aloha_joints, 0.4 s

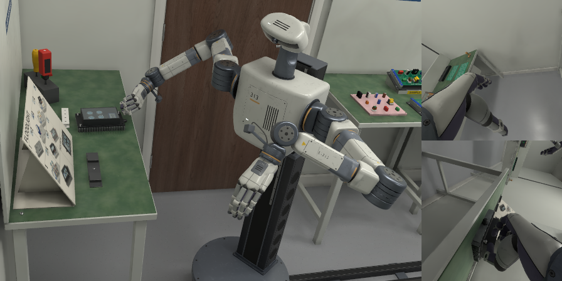R joints 89 140 -124 101 -1 41 -11, 213 -633 41, 75 -48 -45, 54 84 0, 8, tips 18 31 106, 18 64 108, 7 44 74, -10 41 64, -22 40 57. L joints 90 57 -70 120 68 -90 60, 524 217 245, 0 0 -100, -100 0 0, 96, tips 15 12 123, 21 -106 124, 4 -106 125, -13 -107 122, -28 -104 102. Torso joints 682. Base. Camera 1523 749 1130, -70 -48 -53, -63 76 14
[1.573, 0.990, -1.215, 2.091, 1.180, -1.568, 1.040, 1.00, 0.015, 0.012, 0.123, 0.021, -0.106, 0.124, 0.004, -0.106, 0.125, -0.013, -0.107, 0.122, -0.028, -0.104, 0.102, 1.559, 2.450, -2.169, 1.762, -0.015, 0.722, -0.192, 0.08, 0.018, 0.031, 0.106, 0.018, 0.064, 0.108, 0.007, 0.044, 0.074, -0.010, 0.041, 0.064, -0.022, 0.040, 0.057, 0.682, 0.000, 0.000, 0.000]

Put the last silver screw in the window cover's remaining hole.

[1.576, 0.988, -1.215, 2.088, 1.182, -1.571, 1.039, 1.00, 0.015, 0.012, 0.123, 0.021, -0.106, 0.124, 0.004, -0.106, 0.125, -0.013, -0.107, 0.122, -0.028, -0.104, 0.102, 1.491, 2.503, -2.148, 1.815, 0.021, 0.744, -0.226, 0.09, 0.018, 0.030, 0.106, 0.018, 0.064, 0.108, 0.007, 0.044, 0.074, -0.010, 0.041, 0.066, -0.021, 0.039, 0.059, 0.681, 0.000, 0.000, 0.000]
